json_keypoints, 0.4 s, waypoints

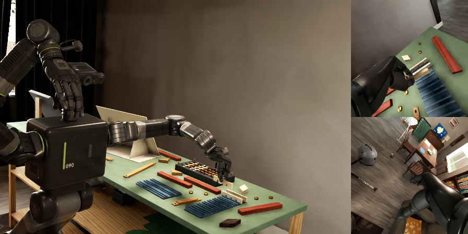R 423 -273 1361, 0 0 -100, 100 0 0, 96, tips 15 -12 123, 21 106 124, 4 106 125, -13 107 122, -28 104 102. L 401 548 975, 1 8 -100, -12 -99 -8, 0, tips 15 -37 124, 16 -56 126, 6 -44 71, -10 -41 63, -21 -39 57. Base. Camera 1371 -877 1572, -66 73 -19, 73 68 7
{"right": {"points": [423.6, -273.1, 1481.4, 365.1, -273.0, 1361.6, 481.1, -273.0, 1361.2], "thumb": [14.9, -12.1, 123.0], "index": [21.1, 105.7, 124.2], "middle": [3.9, 106.3, 125.3], "ring": [-12.5, 106.7, 121.6], "little": [-28.2, 104.4, 102.2]}, "left": {"points": [399.9, 538.2, 1094.8, 399.9, 537.7, 974.4, 402.3, 557.5, 975.9], "thumb": [14.8, -37.1, 124.1], "index": [16.0, -55.7, 125.6], "middle": [5.8, -43.8, 71.2], "ring": [-9.6, -41.0, 63.0], "little": [-21.0, -39.3, 57.1]}, "base": [0.0, 0.0, 0.000]}

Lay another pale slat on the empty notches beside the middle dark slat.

{"right": {"points": [421.4, -271.9, 1482.3, 363.1, -271.9, 1362.4, 479.1, -271.9, 1362.1], "thumb": [14.9, -12.0, 123.1]}, "left": {"points": [311.5, 614.0, 1102.0, 311.6, 612.8, 981.6, 322.9, 629.2, 983.1], "thumb": [15.0, -39.8, 123.4], "index": [16.3, -52.6, 124.6], "middle": [5.8, -43.7, 70.9], "ring": [-9.6, -41.1, 62.8], "little": [-20.6, -39.3, 57.1]}}
